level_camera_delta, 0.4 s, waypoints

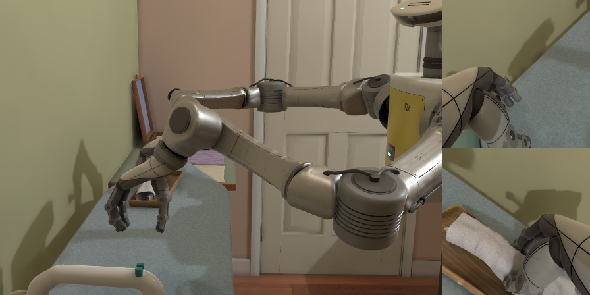R -197 453 1561, -1 100 0, -100 -1 4, 34, tips 14 23 134, 25 74 135, 6 73 135, -12 72 132. L -152 380 1012, 0 100 0, 98 0 -21, 58, tips 12 -14 134, 25 -88 135, 7 -88 135, -11 -88 131. Base. Camera 1367, 0 22 98, 100 -1 0

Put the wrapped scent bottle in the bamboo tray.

R506505500500500499485t502521495i499489497m500494498r500495498 L500500500500500500499t500500500i500500500m500500499r500500500 B500500500
